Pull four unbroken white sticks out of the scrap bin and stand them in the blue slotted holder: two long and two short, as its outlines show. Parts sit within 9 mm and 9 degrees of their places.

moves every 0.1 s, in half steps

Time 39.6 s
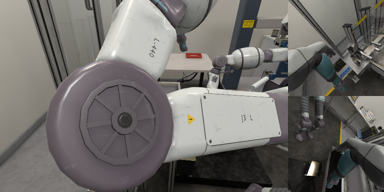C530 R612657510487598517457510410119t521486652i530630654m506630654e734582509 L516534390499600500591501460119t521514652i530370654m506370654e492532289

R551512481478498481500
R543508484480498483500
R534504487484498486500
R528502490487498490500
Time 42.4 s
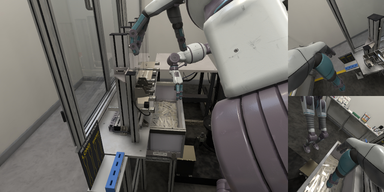C530 R560659533500600500504500400119t521486652i530630654m506630654e661583584 L514534383499600500600501504119t521514652i530370654m506370654e537532281

hold
hold
hold
hold
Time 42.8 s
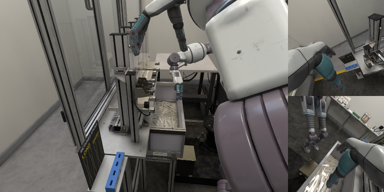C530 R560659532500600500504500400119t521486652i530630654m506630654e661583584 L515534382499600500600501504119t521514652i530370654m506370654e537532281

R500502502 L499500504
hold
hold
hold
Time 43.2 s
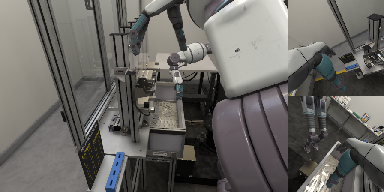C530 R560659533500600500504500400119t521486652i530630654m506630654e661583585 L515534383499600500600501504119t521514652i530370654m506370654e537532281

hold
Ri498500500m500490500
Ri496500500m500464492
Ri493500499m501436468
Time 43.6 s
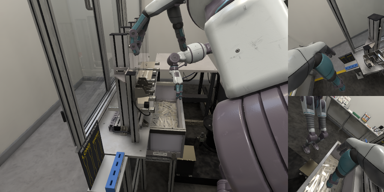C530 R560659533500600500504500400110t521486652i527629653m506605651e661583585 L515534383499600500600501504119t521514652i530370654m506370654e537532281

Ri494500499m502441448
Rm503464450
hold
Rm501496489
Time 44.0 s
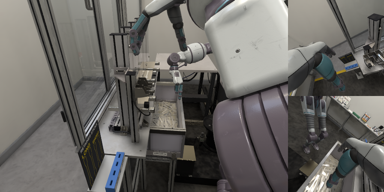C530 R560659533500600500504500400085t522486652i522629653m508555596e661583585 L515534382499600500600501504119t521514652i530370654m506370654e537532281

Rm500499496
hold
Rm500500499
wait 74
R495500493495500503500t500501500i499493502
R490498484491502509500t500504501i499488502
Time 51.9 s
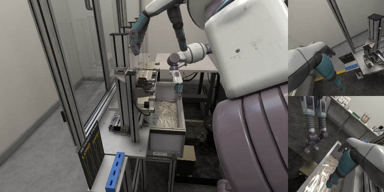C530 R560659532499600499504499400084t522486652i522628653m509555593e661583585 L515534382499600500600501504119t521514652i530370654m506370654e537532281

R478498467481506520500t500507501i500486501
R468496453472510526500t500510501i500488500
R456498437463518531500t500511501i500490500
R446502428461526531500t500511500i500490500
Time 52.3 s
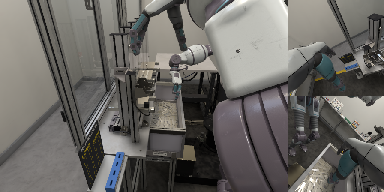C530 R553658523483597482499482402065t522497653i521611654m509555593e664586584 L515534382499600500600501504119t521514652i530370654m506370654e537532281

R434512422464534525500t499511500i500489494e503536492
R426522421469536518500t500511500i502489488e483542492
R426540421484530512500t500509498i502490484e461542492
R432558424499520508500t501510491i503491487e441542492
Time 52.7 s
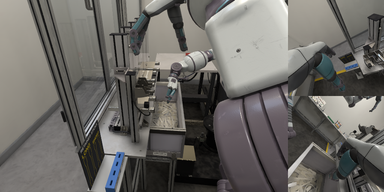C530 R539662507466589470481463409044t522511653i523595643m509555593e660593582 L515534383499600500600501504119t521514652i530370654m506370654e537532281

R443572431517504508500t502511485i502491493e421536489
R454586443529488508500t502510482i501491497e409528487
R466598457537474507500t501508488i501494499e403524484
R474610468540466506500t501508494i501494500e400528478
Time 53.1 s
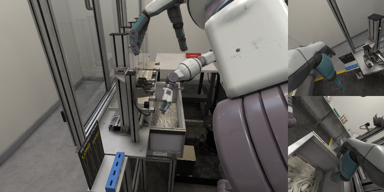C530 R529679496464592483488477403025t524524635i525585635m509555593e643600580 L515533382499600500600501504119t521514652i530370654m506370654e537531281

R481618477536466501500t500509498i501495500e407532473
R486620482531470496500t500508499e414538468
R490624486521476493500t500503500e426544465
R493624489515482492500t500502500e439550463
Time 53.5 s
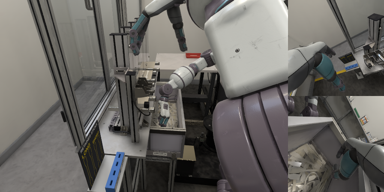C530 R525704492467594495510498400014t524533633i526580635m509555593e625608574 L514534382499600500600501504119t521514652i530370654m506370654e537532281

R497614495509490493500t500502500e457550464
R498596498505496495500t500504500e470544467
R500570500502498498500t500501499i500498499m500500499
R500544498t500501500i499500500m500499500
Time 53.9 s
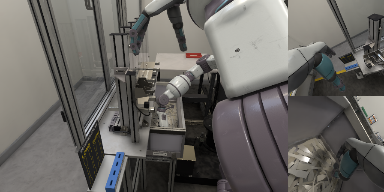C530 R525724491471596497515501401011t524536633i526579635m509555593e619617567 L514534383499600500600501504119t521514652i530370654m506370654e537532281

R500520500i500499500
Rt500503499i500497499m500500498
Rt500501500i500501500m500501500
hold
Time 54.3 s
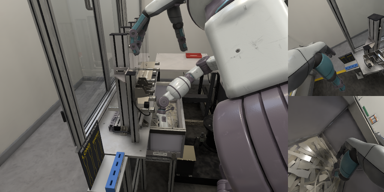C530 R525726491471596497515501401008t524537632i526578634m509554592e618619566 L515534382499600500600501504119t521514652i530370654m506370654e537532281

Rm500500501
R504502499500500498500t500499500
R508508499503500496500t500502499i500497499m500500499
R516518500505502493500t500501500i500499500m500499500
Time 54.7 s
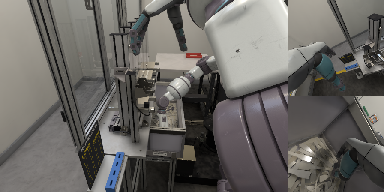C530 R526727491472596498515502401010t524537633i526579635m509555593e618619566 L515534383499600500600501504119t521514652i530370654m506370654e537532281

R526530502506502489500t500502500i500499500m500499500
R534540501506502485500t501505499i501496499m500500497
R538546499508500483500t501508497i501493497m500499496e483506490
R535546499508500485500t500499500i500500501m500501501e481506489
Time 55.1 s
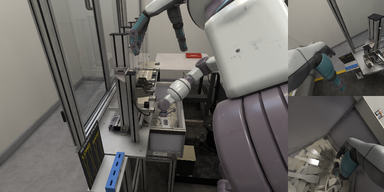C530 R533735492481598502514505401002t525542632i527575634m509554590e617620565 L515534383499600500600501504119t521514652i530370654m506370654e537532281

R524542501506500489500t499496502i499503502
R514538502503500492500t499495502m500500503
R506530501m500500501
R502522498
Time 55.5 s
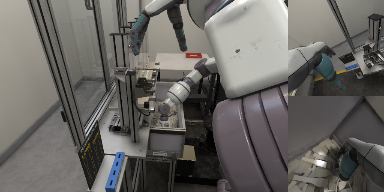C530 R536742492486599505515507401006t524538633i527576634m509554593e614623562 L515534382499600500600501504119t521514652i530370654m506370654e537532281

R502518500
R502518502i499503502
R501516504i499504503
Ri499505504
